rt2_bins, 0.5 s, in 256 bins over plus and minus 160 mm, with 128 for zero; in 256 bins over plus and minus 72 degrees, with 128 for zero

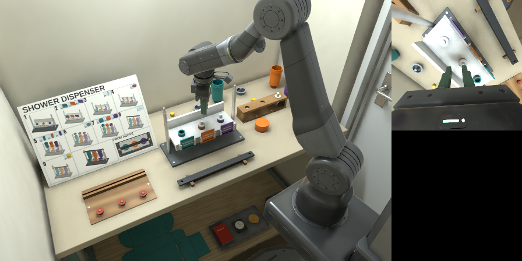R 557 92 163, 0 0 -100, -75 67 0, 24. Base. Camera -230 614 907, 63 -39 -67, -54 -84 -3

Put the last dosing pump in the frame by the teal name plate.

0 157 34 135 128 128 127 193 128 128 128
